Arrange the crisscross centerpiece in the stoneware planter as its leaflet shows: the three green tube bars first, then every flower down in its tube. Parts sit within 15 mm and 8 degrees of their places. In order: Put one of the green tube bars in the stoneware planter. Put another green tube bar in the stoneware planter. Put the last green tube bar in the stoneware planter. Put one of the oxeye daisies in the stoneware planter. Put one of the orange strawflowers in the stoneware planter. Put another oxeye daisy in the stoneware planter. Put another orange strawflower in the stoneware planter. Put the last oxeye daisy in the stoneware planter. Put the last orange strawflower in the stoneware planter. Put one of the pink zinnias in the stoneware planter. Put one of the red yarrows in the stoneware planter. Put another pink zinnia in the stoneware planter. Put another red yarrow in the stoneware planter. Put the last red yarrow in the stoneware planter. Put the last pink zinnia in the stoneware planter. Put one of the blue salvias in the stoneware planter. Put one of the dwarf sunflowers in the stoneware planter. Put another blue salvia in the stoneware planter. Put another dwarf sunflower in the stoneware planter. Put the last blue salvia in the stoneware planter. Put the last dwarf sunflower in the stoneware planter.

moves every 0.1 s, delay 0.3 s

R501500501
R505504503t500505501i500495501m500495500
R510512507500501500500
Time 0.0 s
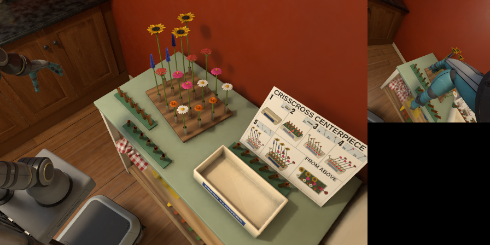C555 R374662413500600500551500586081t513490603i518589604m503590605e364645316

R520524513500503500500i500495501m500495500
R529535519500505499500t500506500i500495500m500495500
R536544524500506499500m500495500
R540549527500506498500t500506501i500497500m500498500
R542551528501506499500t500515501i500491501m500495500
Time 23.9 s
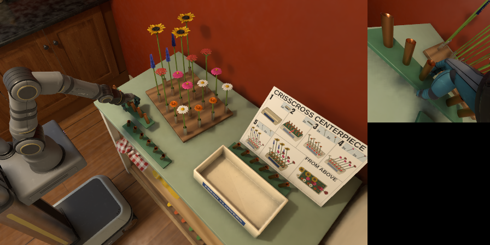C555 R429744449500600500572500569046t513511605i517569605m503570605e369644391

R546452469
R544449467
R542447466499500500500
R538445464499500500500
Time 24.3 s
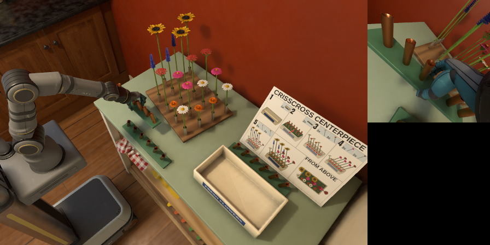C555 R439734443500600499572501569046t513511605i517569605m503570605e368643387

R534444463
R529444461499499500500
R524446460
R519455464499499501500
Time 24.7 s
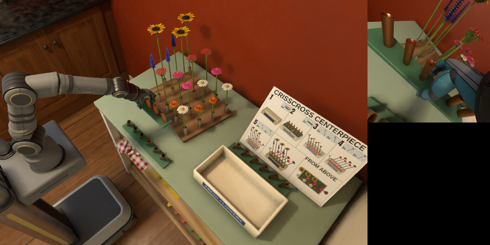C555 R453718433499600498573502569046t513511605i517569605m503570605e369643384

R514466470
R509480480
hold
hold
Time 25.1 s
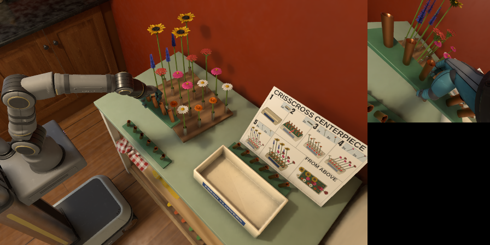C555 R461701421499600497572503569046t513511605i517569605m503570605e370643382

hold
hold
hold
hold
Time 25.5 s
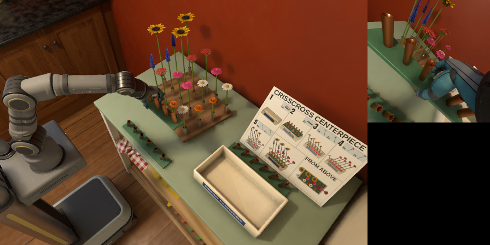C555 R464697416498600497572504570046t513511605i517569605m503570605e371644381

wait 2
B501498500
B503491500
B506481500
B509470499
R502500499 B512460499
B515450499
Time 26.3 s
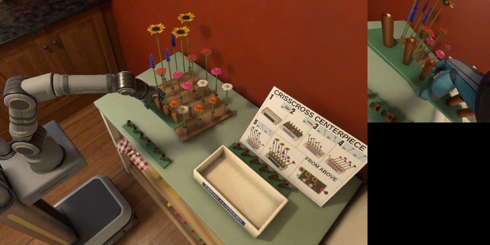C555 R465697415498600497572504570046t513511605i517569605m503570605e372644380

B518443499
B519437499
B521433499
Rt501531492i501479497 B521429499
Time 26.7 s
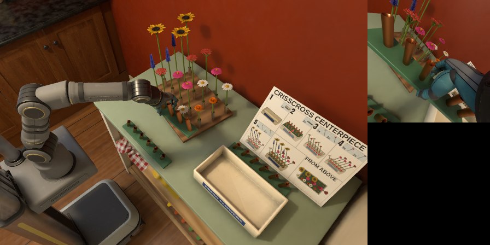C555 R480697406498600497572504569046t513511605i517569605m503570605e386644372

B522428499
B521429499
B521432499
B520437499
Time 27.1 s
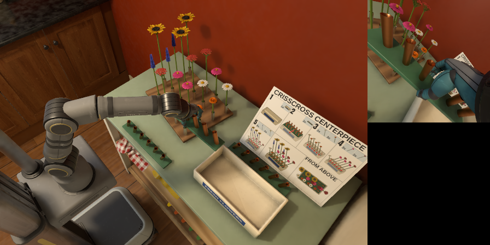C555 R505697391498600497572504569046t512511605i518569605m503570605e409644358

B518442499
B515450499
B512458499
Rt504531492i498480496 B510468499
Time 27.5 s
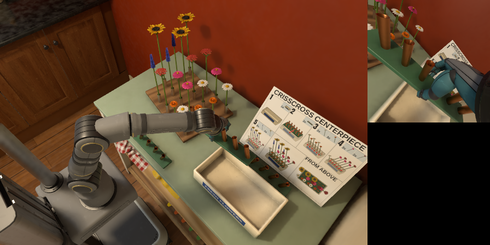C555 R529697376498600497572504569046t511511605i519569606m504570605e433644344

B507478499
B504489500
hold
hold
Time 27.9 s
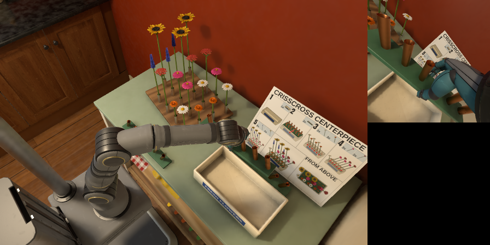C555 R543697367498600497572504569046t511511605i518569606m504570605e449644334

hold
hold
R504498494
R506498488500501500500
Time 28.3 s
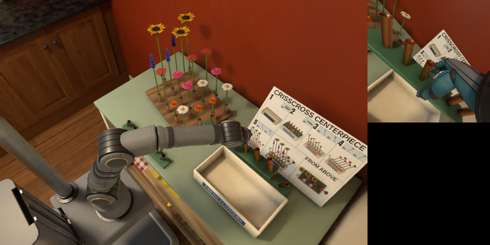C555 R544697366498600497572504569046t512511605i517569605m503570605e451644332

R509505483499502501500
R510515481499504501500
R510530480499504502500
R511542479500504502500
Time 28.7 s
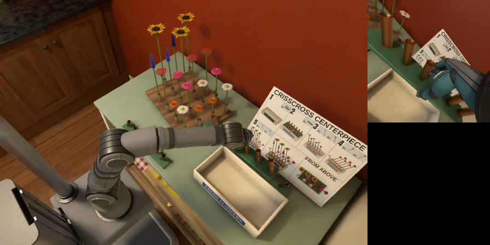C555 R545697365498600497573504569046t512511605i517569605m503570605e452644332

R511551478501502500500
R511556477502500499500
R510556477502498497500
R508553478502497497500
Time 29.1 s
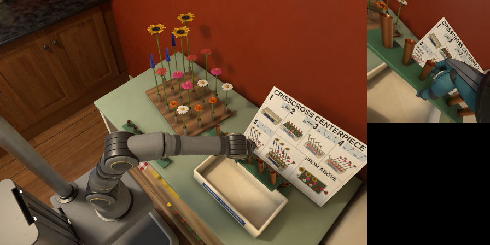C555 R548706358496600496575506566046t512511605i517569605m503570605e455645331

R507544482501497497500
R505534487501498497500
R503520492
hold
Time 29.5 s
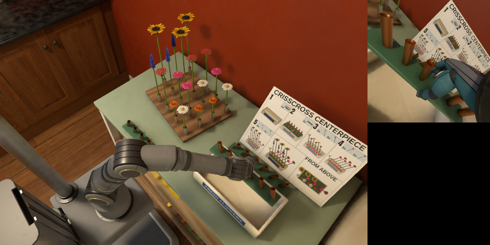C555 R552724351498600499574502567046t512511605i517569605m503570605e461649328

hold
hold
hold
R500504500501500501500
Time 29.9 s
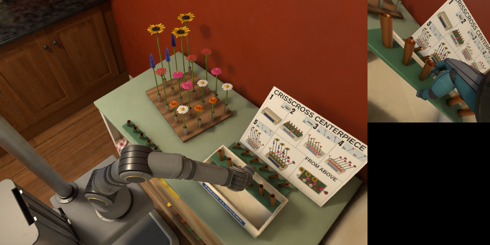C555 R553732348500600499573500568046t512511605i517569605m503570605e465651325

R501511500501501501500
R501520500
R501526500
R500531500
R500532500
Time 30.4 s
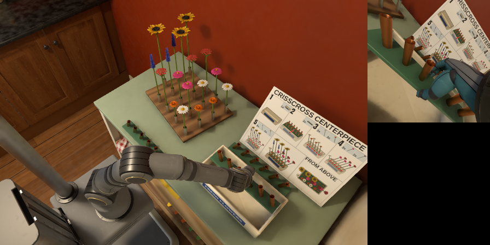C555 R553734348500600500574500568046t512511605i517569605m503570605e465652325

R499529501
R499523501t504531491
R499517501
R500513500
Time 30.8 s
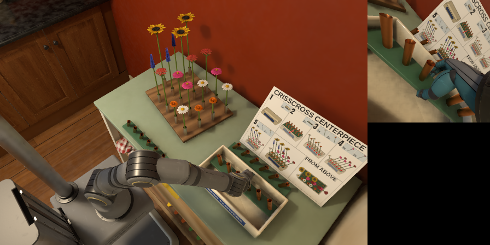C555 R553744348499600500574500567046t512511605i517569605m503570605e469655323

hold
hold
R500500500
hold
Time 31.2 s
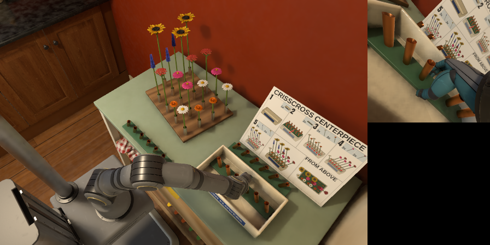C555 R553749349499600500574500567046t514511605i517569605m503570605e472657322

hold
R500501500t501516498i500489499m500494499
Rt500499500i500499500m500499500
Ri500501500m500501500
Rt500499500i500502500m500502500
Rt500499500i500502500m500503500
Rt500498500i500503500m500503500
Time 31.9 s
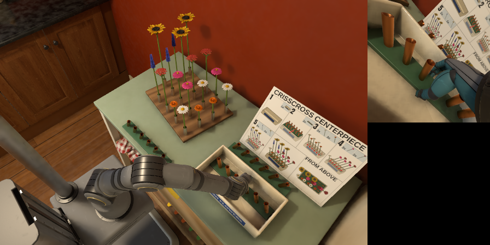C555 R553750349500600500574500567048t514510605i518570605m503570605e472658321

Rt500494499i500505500m500506500
Rt499496500i500505500m500507500
R500494501t499498500m500507500
R500484501i500500499
R501469501t499501500i500498500m500501500
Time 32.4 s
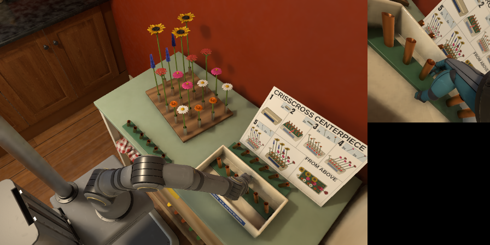C555 R553750348500600500574500567055t514506604i518574606m503573605e472658321

R501456500i500497500m500496500
R501453500500501500500t500501500m500494500
R500461500500503500500i500498500
R500474499500508500500
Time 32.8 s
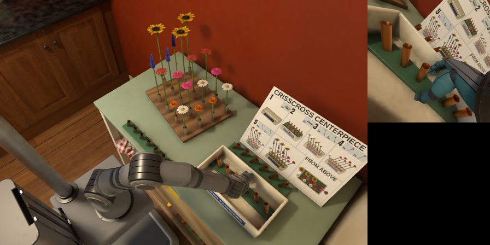C555 R553745349500600500574500567061t513504604i518576605m503579605e471656322

R499487498500513500500
R498495497500518500500
R496499497500522500500
R496499497500525500500
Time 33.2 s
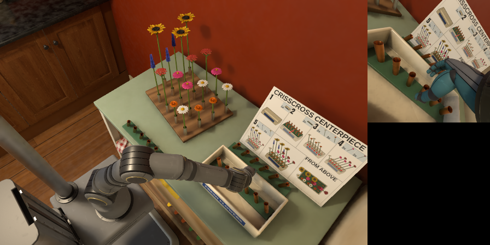C555 R553733348500600500577500564057t513505604i518574605m503574605e465652325

R496499497500526500500
R496499497500526500500
R496499496499525500500
R496500496499525500500
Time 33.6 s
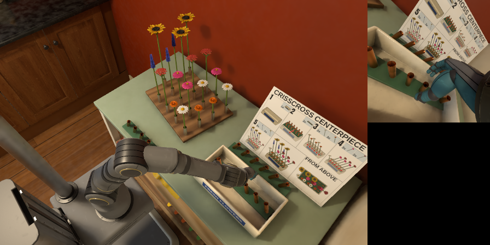C555 R552733347500600500590500544056t513505604i518574605m503574605e462649328

R497500496499526500500
R497500497500526500500
R496500497500526500500
R496499497500526500500
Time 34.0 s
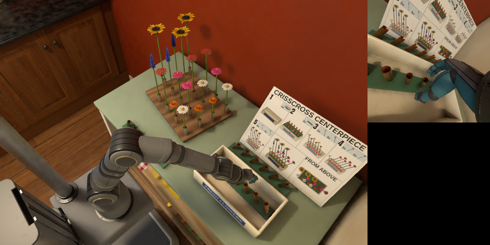C555 R550733346499600500598501518056t513505604i518574605m503574605e458647335

R496499497500526500500
R497499497500526499500
R497499496500526499500
R497499496499526499500
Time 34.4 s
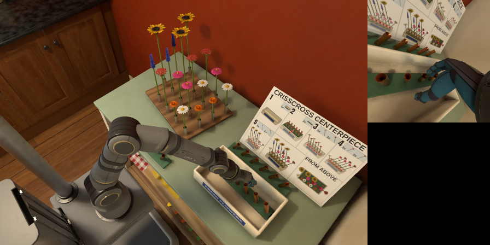C555 R549733345499600500600501493056t513505604i518574605m503574605e455647344

R497499496499526500500
R497499498499522500500
hold
R499500499500507500500
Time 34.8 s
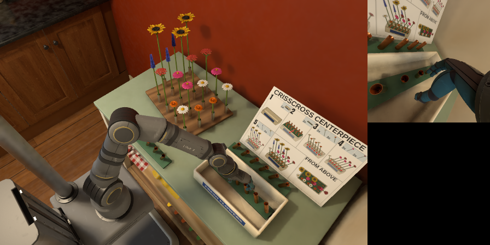C555 R548733344500600500593500462056t513505604i518574605m503574605e453649354

R500500499
hold
hold
R499500499500508500500
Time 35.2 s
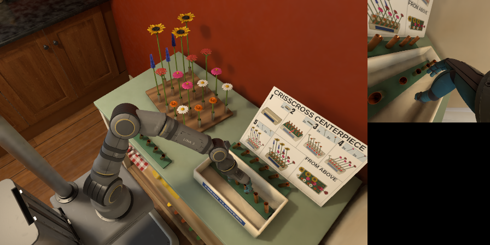C555 R547733343500600500585500448056t513505604i518574605m503574605e453652361

R498500498500515500500
R497500497500522500500
R497500497500524500500
R497500497500522500500
R497503498500519500500
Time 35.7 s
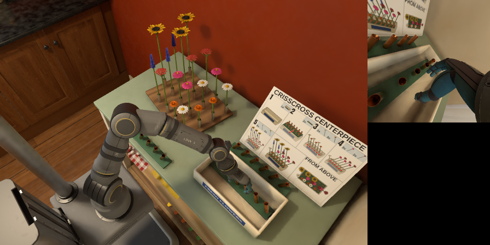C555 R547733343500600500582500443056t513505604i518574605m503574605e453653362

R498513498500513500500
R499526499500508500500
R500537499500504500500
R500543499
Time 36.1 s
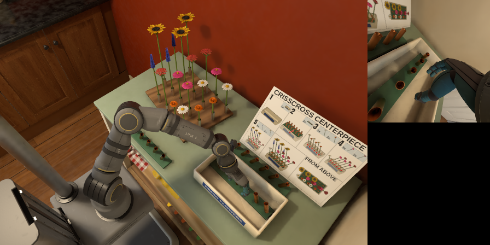C555 R546733342500600500567500426056t513505604i518574605m503574605e454658368

R501539500
R502531502
R506518505
R509509508
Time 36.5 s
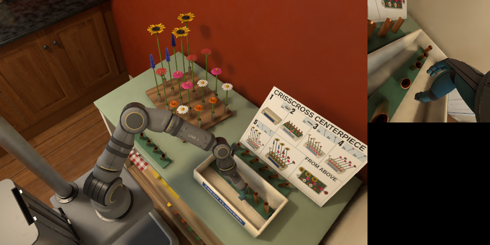C555 R546742342500600500560500420056t513505604i518574605m503574605e457663372

R512503511
R513501512
R514500513
R514499513
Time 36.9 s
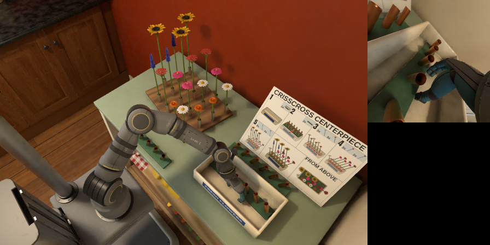C555 R547750343500600500560500420056t512505604i518574605m503574605e460668373

R513499512
R511497510
R506489505i501500500
R501478500
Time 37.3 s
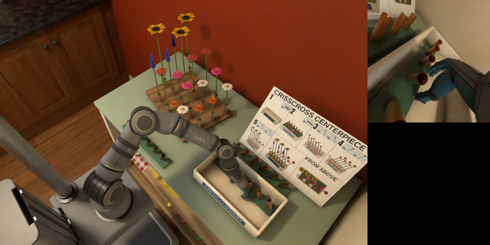C555 R551750347500600500560500420056t512505604i517574605m503574605e462670374

R497461497500500500500t503500500
R495450495t502500500
R496448496t501500500i499500500
R497456496t499500500
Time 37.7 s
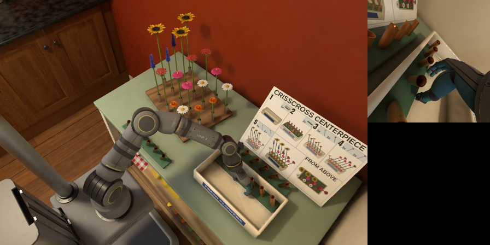C555 R553748349500600500560500420056t512505604i518574605m503574605e463671374

R499471498
hold
hold
hold
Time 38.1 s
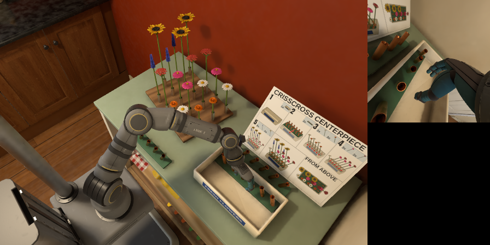C555 R552733348500600500560500420056t513505604i518574605m503574605e459664371

hold
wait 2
R492499504500503500500t500495500i500505500m500505500
R482497510500507500500t500494500i500506500m500506500
R467494518500513500500
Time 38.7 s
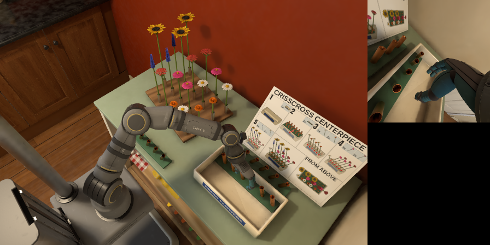C555 R552729347500600500560500420056t513505604i517574605m503574605e458662370

R456492524500518500500e468498518
R447491529500522500500
R443491531500524501500
R441491532500525501500
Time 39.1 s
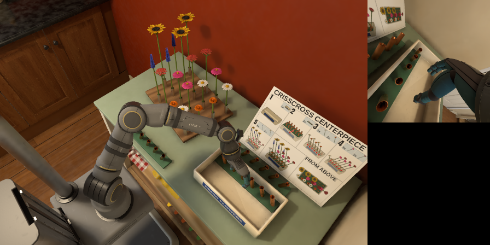C555 R546728351500600500553500415067t512500604i517579605m503579605e455662371

R440492532500525501500
R440493532500525501500
R440494533500525501500
R440496533500525501500
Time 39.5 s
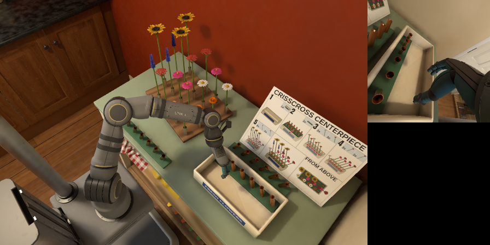C555 R528725360501600500530500405067t513499604i517579605m503579605e443661377

R440498533500525501500
R440501532500525501500
R440503532500525501500
R440506532500525502500
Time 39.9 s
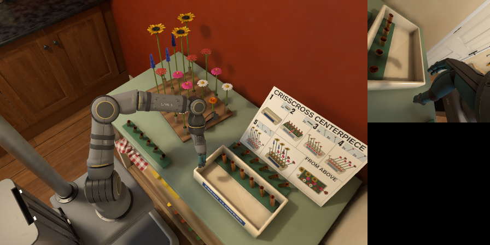C555 R509724371501600500504500400067t513499604i517579605m503579605e432661379

R440508533500525502500
R440510533500525502500
R441512533500525501500
R440513532500526501500
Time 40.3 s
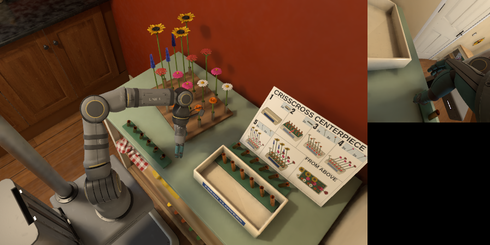C555 R490725381501600500477500403067t513499604i517579605m503579605e423661380

R441514532500526501500e476510501
R441514532500525501500
R444513531500523501500
R452511526501520501500
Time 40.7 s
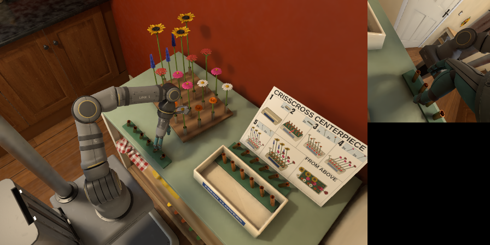C555 R474728390501600500455500411067t513499604i517579605m503579605e415663380

R463509520501516501500
R477506512
hold
R497501502500502501500
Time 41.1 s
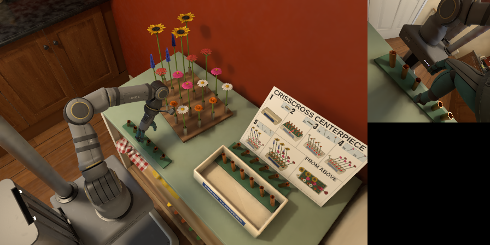C555 R454732400501600500432500427067t513499604i517579605m503579605e408666380

R500500500
hold
hold
R501507499
